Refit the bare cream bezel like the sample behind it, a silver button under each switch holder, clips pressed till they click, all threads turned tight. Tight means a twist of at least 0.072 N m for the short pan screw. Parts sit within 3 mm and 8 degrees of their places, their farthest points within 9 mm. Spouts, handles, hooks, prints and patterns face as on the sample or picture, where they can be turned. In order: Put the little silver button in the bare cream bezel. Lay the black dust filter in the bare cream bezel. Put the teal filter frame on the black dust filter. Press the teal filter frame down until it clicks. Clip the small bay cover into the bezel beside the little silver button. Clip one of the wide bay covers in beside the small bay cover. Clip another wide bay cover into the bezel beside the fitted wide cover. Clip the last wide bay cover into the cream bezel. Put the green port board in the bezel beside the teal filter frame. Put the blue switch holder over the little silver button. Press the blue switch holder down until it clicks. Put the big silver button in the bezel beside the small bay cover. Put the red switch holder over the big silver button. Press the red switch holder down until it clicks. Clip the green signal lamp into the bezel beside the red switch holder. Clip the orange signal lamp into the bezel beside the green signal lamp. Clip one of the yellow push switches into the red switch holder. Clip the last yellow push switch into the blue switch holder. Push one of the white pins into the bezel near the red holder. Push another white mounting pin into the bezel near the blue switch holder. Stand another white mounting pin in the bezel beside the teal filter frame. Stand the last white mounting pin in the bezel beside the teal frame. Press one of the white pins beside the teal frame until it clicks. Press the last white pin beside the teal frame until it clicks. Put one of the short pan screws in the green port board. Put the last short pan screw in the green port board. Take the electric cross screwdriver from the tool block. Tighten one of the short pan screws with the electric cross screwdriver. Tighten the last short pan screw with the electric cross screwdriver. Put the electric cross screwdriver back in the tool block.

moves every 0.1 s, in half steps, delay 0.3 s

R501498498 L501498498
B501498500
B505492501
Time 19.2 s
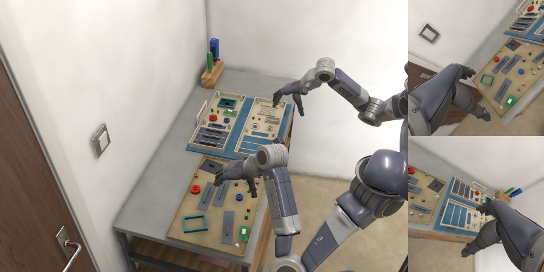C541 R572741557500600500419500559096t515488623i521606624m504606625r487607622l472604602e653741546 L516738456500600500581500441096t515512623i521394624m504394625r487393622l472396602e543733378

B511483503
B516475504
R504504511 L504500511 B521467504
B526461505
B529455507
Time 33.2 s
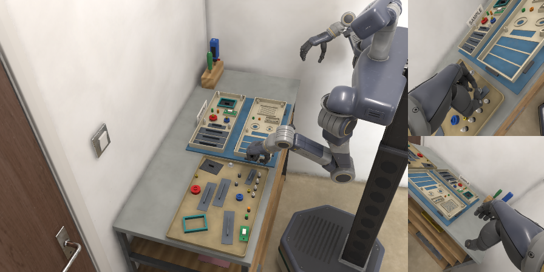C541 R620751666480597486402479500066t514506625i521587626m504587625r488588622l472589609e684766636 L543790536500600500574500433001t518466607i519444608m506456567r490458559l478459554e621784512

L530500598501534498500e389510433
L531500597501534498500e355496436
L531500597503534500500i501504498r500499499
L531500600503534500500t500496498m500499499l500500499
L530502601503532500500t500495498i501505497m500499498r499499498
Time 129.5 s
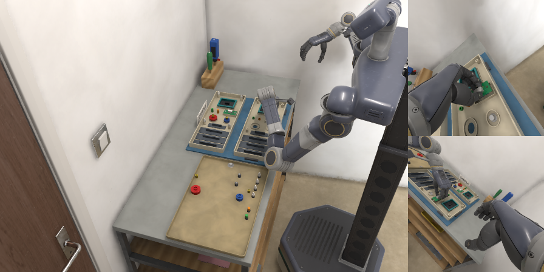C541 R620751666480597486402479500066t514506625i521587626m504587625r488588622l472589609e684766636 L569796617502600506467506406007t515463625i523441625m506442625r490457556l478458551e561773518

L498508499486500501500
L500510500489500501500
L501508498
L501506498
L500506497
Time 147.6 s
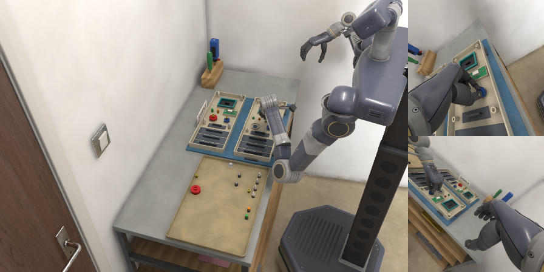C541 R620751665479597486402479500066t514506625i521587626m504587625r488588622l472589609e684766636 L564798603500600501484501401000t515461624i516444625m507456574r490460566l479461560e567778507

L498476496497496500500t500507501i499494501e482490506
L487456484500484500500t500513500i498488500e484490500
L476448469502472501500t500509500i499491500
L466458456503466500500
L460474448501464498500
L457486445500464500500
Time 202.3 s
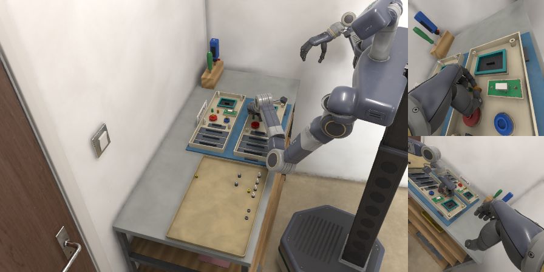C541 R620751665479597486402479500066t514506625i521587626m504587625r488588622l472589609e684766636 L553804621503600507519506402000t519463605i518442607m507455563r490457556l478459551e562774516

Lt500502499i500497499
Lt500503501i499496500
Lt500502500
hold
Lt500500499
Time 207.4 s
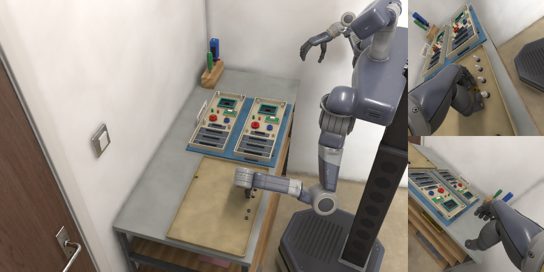C541 R620751665480597486402479500066t514506625i521587626m504587625r488588622l472589609e684766636 L530807509500600500484500401008t518470606i518436608m506457574r490460566l479461559e593781474

Lt500498500i501505500
Lt500497500i501503500
Lt500500499i500501499
Lt500497498i500504497m500500498r500500498l500500498
Lt501495497i501506496m500500497r500500497
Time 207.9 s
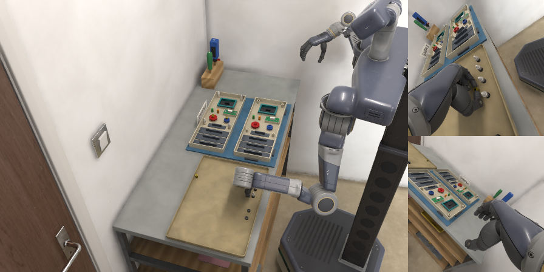C541 R620751665480597486402479500066t514506625i521587626m504587625r488588622l472589609e684766636 L530807509500600500484500401002t518466606i519443608m506457574r490460566l479461559e593781474

Lm500500497l501500497
Lt500494498i501507497m500500497r500500497
Lm500500497r500500497l501499498
Lm500500497l500500498
Lt501493497m500500497r500500497l500500498
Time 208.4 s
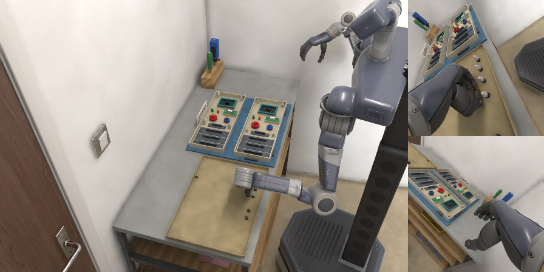C541 R620751665480597486402479500066t514506625i521587626m504587625r488588622l472589609e684766636 L530807509500600500484500401001t518466606i519443607m506457571r490460563l479461557e593781474

L501490498
L500470500m500500497r500499497l500499498
L501450511500498500500
L505434531500494500500m500500497l500499498
L512436557500492500500m500499498r499499499e475494495
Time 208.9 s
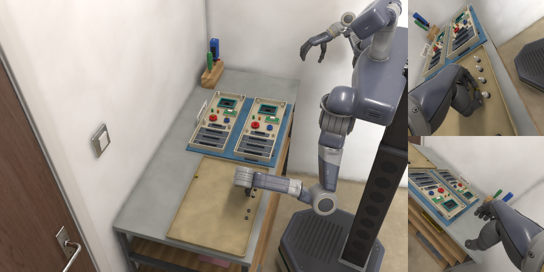C541 R620751665480597486402479500066t514506625i521587626m504587625r488588622l472589609e684766636 L530806509500600500484500401001t518466606i518443608m506456567r491460559l479460554e593781474

L517452582500492500500
L518472596500490500500
L517488604500490500500r500499499l500499499
L519496605500490500500
L519498605502490501500
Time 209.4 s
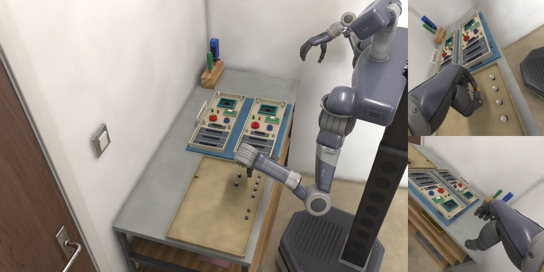C541 R620751665480597486402479500066t514506625i521587626m504587625r488588622l472589609e684766636 L533791523500600500490500401001t518466606i518443608m506456563r490459557l478459552e587779473

L517500604502488501500
L517500604502488501500e463494522
L517500604502490501500
L517500604502490501500
L517500604503490500500
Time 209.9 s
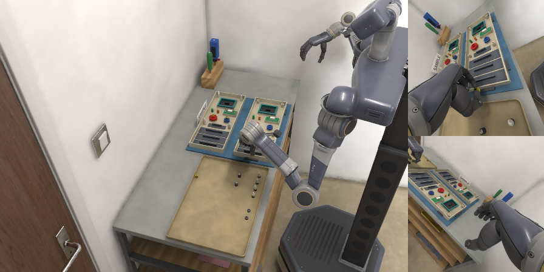C541 R620751665480597486402479500066t514506625i521587626m504587625r488588622l472589609e684766636 L538790552500600499500499400001t518466606i518443608m506455563r490458556l478458551e580780481

L517500604503490500500
L517502604502488501500
L514502604502488501500
L514508601502490501500
L514518598502490501500e463476566
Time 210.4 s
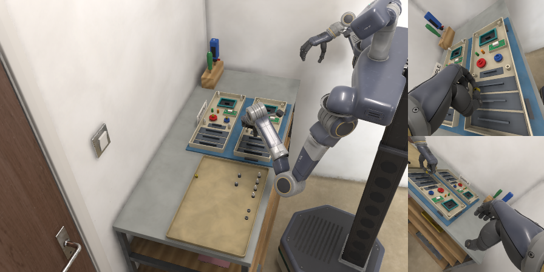C541 R620751665480597486402479500066t514506625i521587626m504587625r488588622l472589609e684766636 L543790581500600500509500400001t518466606i518443608m506455563r490458556l478458551e566777490

L513528581502490501500
L509538552
L502534523
L499518504500498500500
hold
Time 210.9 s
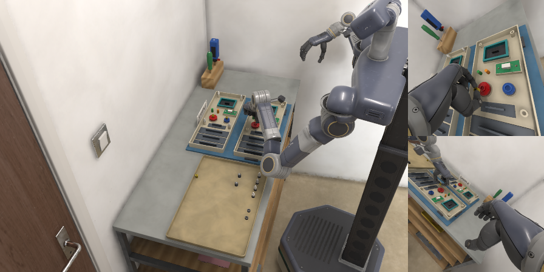C541 R620752666480597486402479500066t514506625i521587626m504587625r488588622l472589609e684766636 L547795607500600500517500402001t518466606i518443608m506455563r490458556l478458551e556771508

hold
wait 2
L500498497
hold
L498498496
hold
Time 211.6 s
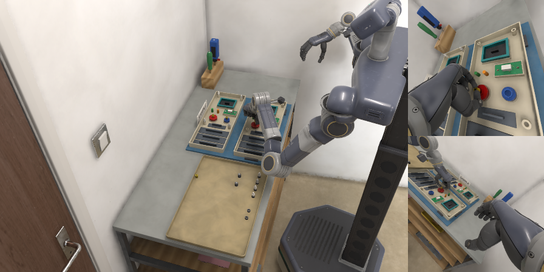C541 R620751666480597486402479500066t514506625i521587626m504587625r488588622l472589609e684766636 L547798609500600500519500402001t518466606i518443608m506455563r490458556l478458551e557772510

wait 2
L501504498500500497500
L501508498500500494500
L501508498501500496500
L501508498
L501508496
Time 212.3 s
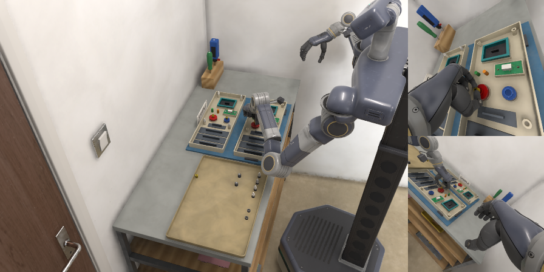C541 R620751666480597486402479500066t514506625i521587626m504587625r488588622l472589609e684766636 L547799609501600499518499402001t518466606i518443608m506455563r490458556l478458551e557772509

L501508496
hold
L500502497
hold
hold
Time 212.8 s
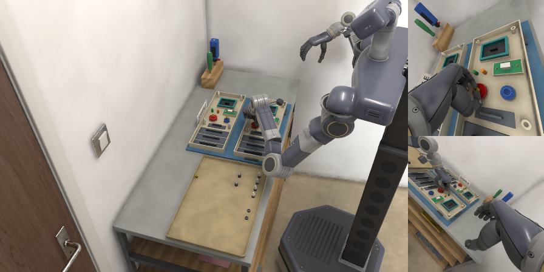C541 R620751666480597486402479500066t514506625i521587626m504587625r488588622l472589609e684766636 L547801609503600500518499402001t518466606i518443608m506455563r490458556l478458551e558772509

Lt502486493i503514491m500500501r500500501l501501501
Lt503477485i505522483
Lt504472480i507526477
Lt504471479r500499500
Li507527476m500500499
L501502498r499499499l500499499
hold
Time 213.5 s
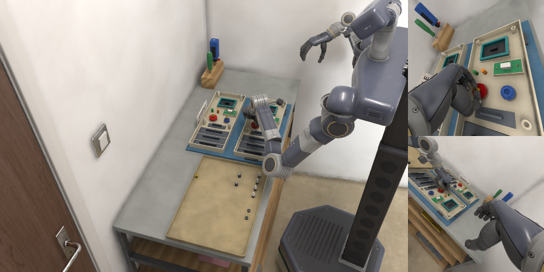C541 R620751666480597486402479500066t514506625i521587626m504587625r488588622l472589609e684766636 L547801609503600500518500402001t518465606i519443608m506455564r490458557l479459552e558772509

hold
L501508496
L501514496
L501518496
L502522494
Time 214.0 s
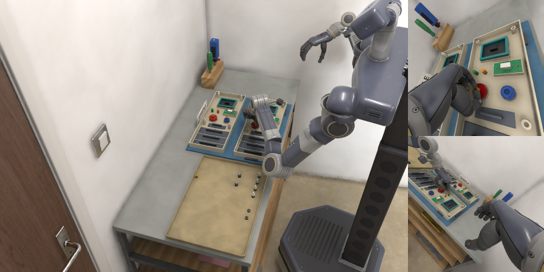C541 R620751665480597486402479500066t514506625i521587626m504587625r488588622l472589609e684766636 L547801609503600500519500402000t518465606i518443608m506455563r489457556l478458551e558772509

L502528494
L502530494
hold
Li507529478
hold
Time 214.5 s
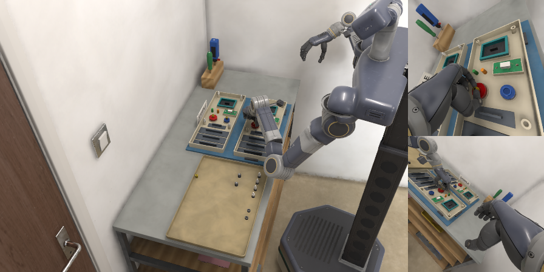C541 R620751665479597486402479500066t514506625i521587626m504587625r488588622l472589609e684766636 L547802608502600501519501402000t518464605i518442607m506455563r489457556l478458551e559773508

hold
L501512498
L502500501t503478486i505523485
L502500501t501492496i502509496
L502500501t500501499i500499499
Lt500502499i500497499
Lt500503499i499496499
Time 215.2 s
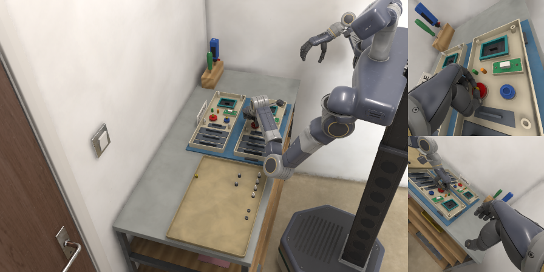C541 R620751665480597486402479500066t514506625i521587626m504587625r488588622l472589609e684766636 L547802608503600500518500402000t518464605i518442608m506455563r489457556l478458551e558773509

Li499497500
hold
hold
hold
L501480496500492500500t499503501i499497501m500501504r500502503l500502503
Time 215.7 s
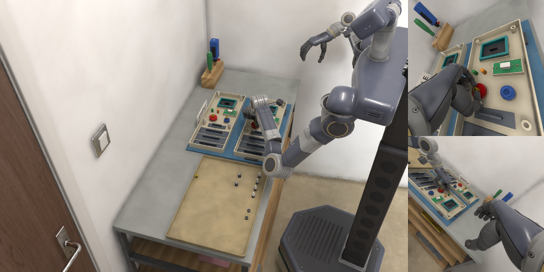C541 R620751666480597486402479500066t514506625i521587626m504587625r488588622l472589609e684766637 L547802609503600500519499402006t518468605i518439607m506455563r489457556l478458551e558773509

L498462493500484500500i499496501m500500506r501503504l500501503
L490456487500476500500m500500506r500502506l501502506
L481460476500468500500t500501501m500500506l500500503
L473468467500464500500t500501501m500501505l500500503e499500489
L470478461500464500500r500500502l500500502
L467486459500464500500m500500502
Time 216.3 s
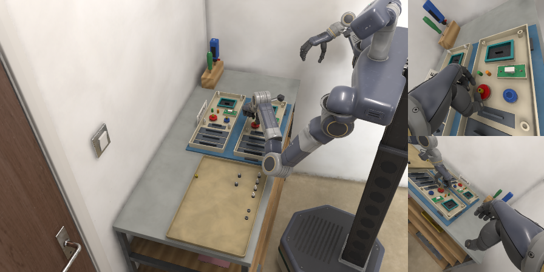C541 R620751666480597486402479500066t514506625i521587626m504587625r488588622l472589609e684766636 L546796608503600500529499404010t517471605i517435608m506456569r490460560l478460554e558772510

L465490458499464502500r500500502
L464492456499462502500r500500502l501500501
L465496458500464500500
L466498456500464500500
L465498455499464502500l500501501
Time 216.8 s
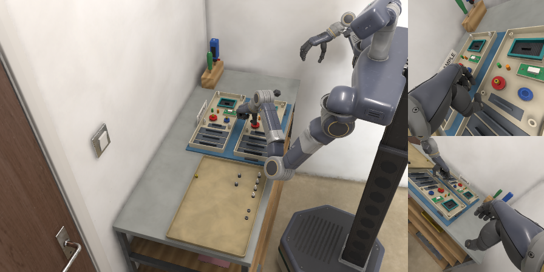C541 R620751665480597486402479500066t514506625i521587626m504587625r488588622l472589609e684766636 L537790598502600501560499420011t518472606i517434608m506457574r490460564l478460558e559774506

L465500458499464502500
L465500458499464502500e501500493
L465500458500464500500
L465498458500464500500
L465498455500462500500
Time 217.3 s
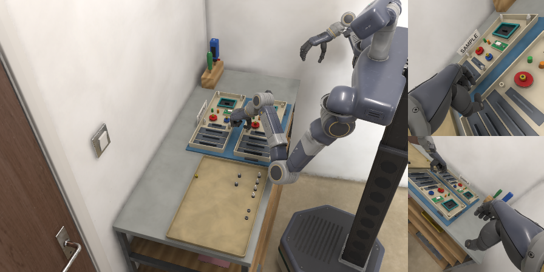C541 R620751665480597486402479500066t514506625i521587626m504587625r488588622l472589609e684766636 L528789587501600502583500445011t518472606i517434608m506457574r490460566l478461559e563776504

L465500455497462500500
L465500458497464500500
L467500459500464500500
L465500458500464500500
L464500456499464502500
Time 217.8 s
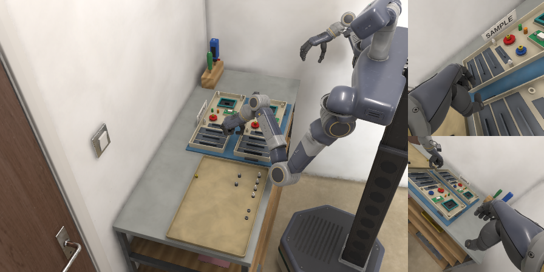C541 R620751666480597486402479500066t514506625i521587626m504587625r488588622l472589609e684766636 L518789575501600502597499477011t518472606i517434608m506457574r490460566l478461560e564777503

L464498456499464502500e484492500
L465498458500464500500e483490501
L465498458500464500500e485490503
L465498458499464502500
L465500458497462500500
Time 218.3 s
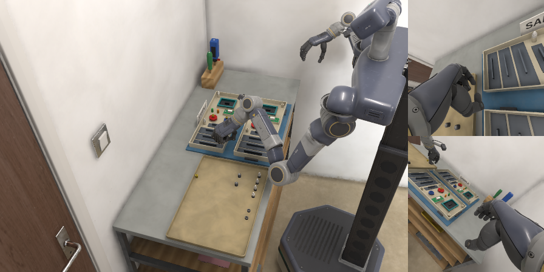C541 R620751665480597486402479500066t514506625i521587626m504587625r488588622l472589609e684766636 L508789565500600502599500511011t518472606i517434608m506457574r490460566l478461560e562776503

L466500456498462499500
L465500458500464500500
L465500458500464500500
L465500458500464500500
L467502459500464500500
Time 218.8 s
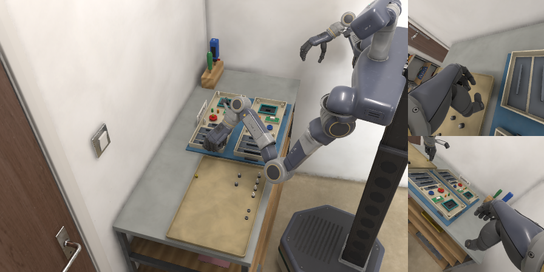C541 R620751666480597486402479500066t514506625i521587626m504587625r488588622l472589609e684766636 L498789553500600501589500545011t518472606i517434608m506457574r490460566l478461560e558773504

L467506459499464502500
L465508458499464502500
L467512459500464500500
L468518460500464500500
L473526464500464500500
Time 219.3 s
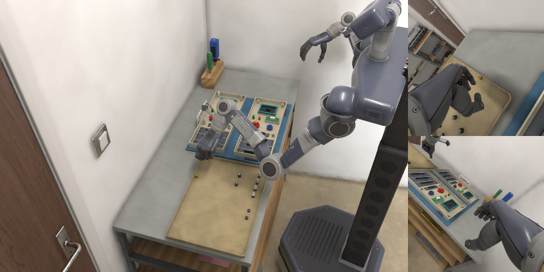C541 R620751665480597486402479500066t514506625i521587626m504587625r488588622l472589609e684766636 L488790542500600501569500572011t518472606i517434608m506457574r490460566l478461560e554770506

L476532469500466500500e482482509
L482538477500474500500
L490540484499482502500
L498526493
L501508498500498500500
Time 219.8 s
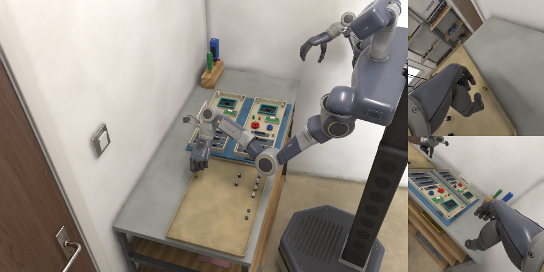C541 R620751665480597486402479500066t514506625i521587626m504587625r488588622l472589609e684766636 L479796533500600501541499591011t518472606i517434608m506457574r490460566l478461560e549765509

hold
hold
hold
hold
L501510496
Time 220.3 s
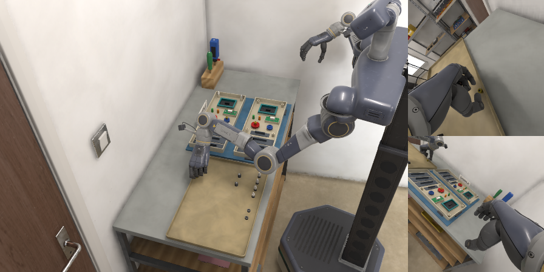C541 R620751665480597486402479500066t514506625i521587626m504587625r488588622l472589609e684766636 L478802531500600500533500594011t518472606i517434608m506457574r490460566l478461560e549765510

L501520493
L500524494
L500518497
L501510498
hold
hold
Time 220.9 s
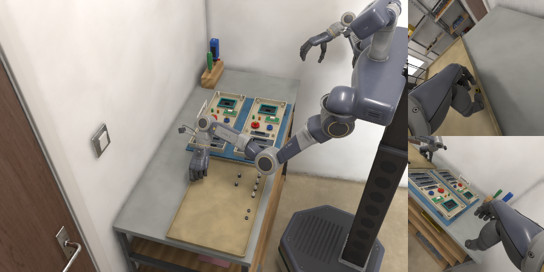C541 R620751665480597486402479500066t514506625i521587626m504587625r488588622l472589609e684766636 L478806530500600500533500594011t518472606i517434608m506457574r490460566l478461560e550766510

Lt500496500i501504500
Lt500495500i501505500
Li501505500
L501500498i500505500
Lt500499500i500505500
Lt500498500i500505500
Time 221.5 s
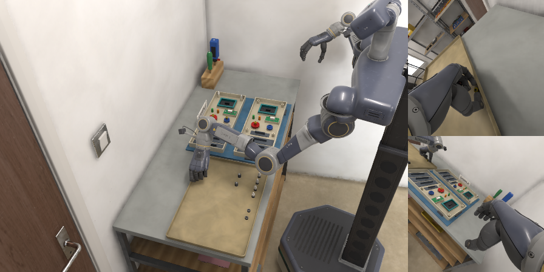C541 R620751665480597486402479500066t514506625i521587626m504587625r488588622l472589609e684766636 L478807530500600500533500594007t518469606i518437608m506457574r490460566l478461560e550766510

Lt500502500i500501500
Lt500499498i500502498m500500499r500500499l501500499
Lt501495497i501504497m500500497r500500497l501500497
Lt501493497i501505497
Lm500500497r500500497l501500497
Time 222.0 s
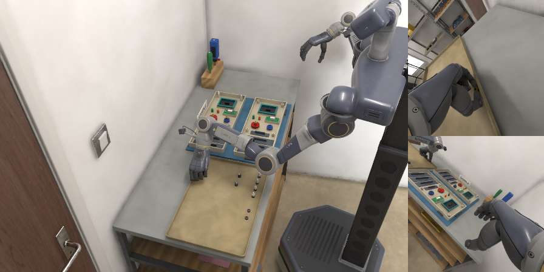C541 R620751665480597486402479500066t514506625i521587626m504587625r488588622l472589609e684766636 L478807530500600500533500594003t517467607i518443608m506457574r490460566l478461560e550766510

Lt500494498i501506498m500500497r500500497l501499497
Lm500500497
Lt500493497i501507497m500500497r500500497l500500498
Lt501493497m500500497r500499497l500500498
L501496498
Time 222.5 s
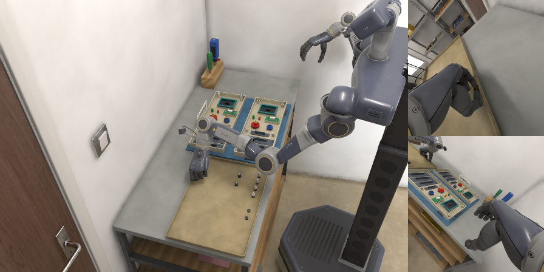C541 R620751665480597486402479500066t514506625i521587626m504587625r488588622l472589609e684766636 L478807530500600500533500594001t518466606i519443607m507456570r490460562l479461556e550766510

L501478498m500500497r500499498l500499498
L503458500500504500500
L509446505500516500500
L520444514500528500500m500499498r500499499l500499499
L530454520500534500500
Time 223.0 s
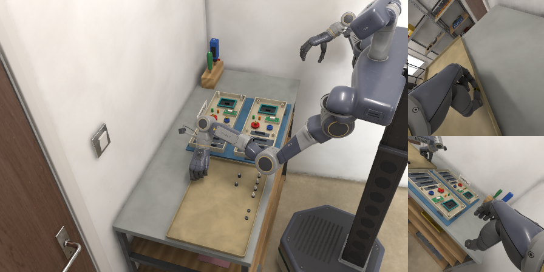C541 R620751665480597486402479500066t514506625i521587626m504587625r488588622l472589609e684766636 L478805531500600500533500594001t517466606i519444608m507456565r490459558l479460552e550766510

L538468527500536500500
L541478532500538500500m500499500r499499499e517516483
L541484535500538500500
L543490536500538500500
L546494536501538498500
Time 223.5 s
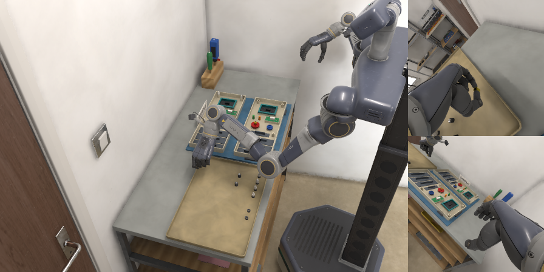C541 R620751665480597486402479500066t514506625i521587626m504587625r488588622l472589609e684766636 L484793535500600500556500583001t518466606i519444608m507455563r490458556l478459551e553768507

L546496536501538498500
L546498536500536500500
L544498535500536500500
L544498535500538500500
L544500535501538498500
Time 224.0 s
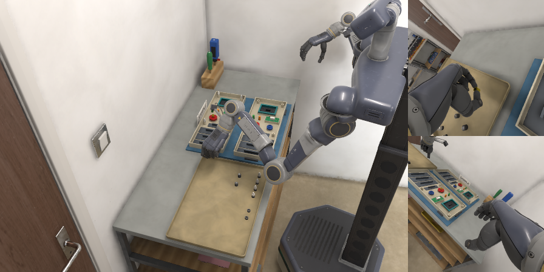C541 R620751665480597486402479500066t514506625i521587626m504587625r488588622l472589609e684766636 L496790545500600500582500558002t518466606i519444608m507455563r489458556l478458551e559773503

L544500535501536498500e516510490
L544500535500536500500e513508490
L544500537500538500500
L544498537500538500500
L546498536501538498500
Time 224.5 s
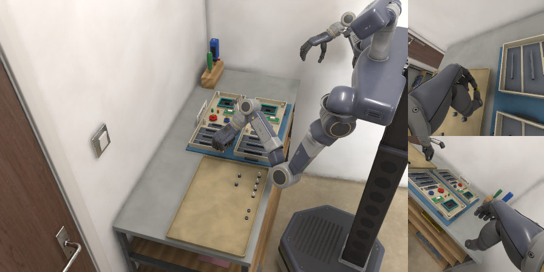C541 R620751665480597486402479500066t514506625i521587626m504587625r488588622l472589609e684766636 L508790556500600500596500526002t518466606i519444608m507455563r489458556l478458551e565777501

L544500535501538498500
L544500535502538501500
L544500535502536501500
L544500535501536498500
L544498535501538498500e500500497
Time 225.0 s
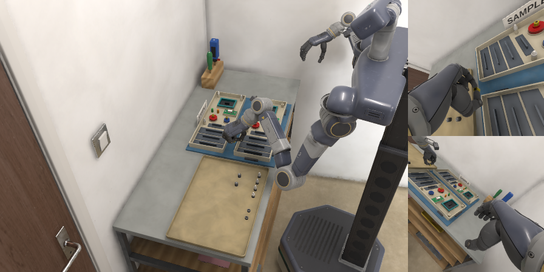C541 R620751666480597486402479500066t514506625i521587626m504587625r488588622l472589609e684766636 L520790566500600500600500491002t518466606i519444608m507455563r489458556l478458551e569779500

L544498535500538500500e498498496
L544500535500538500500e498498499
L546500536500538500500
L546498536501536498500
L543498536503536500500
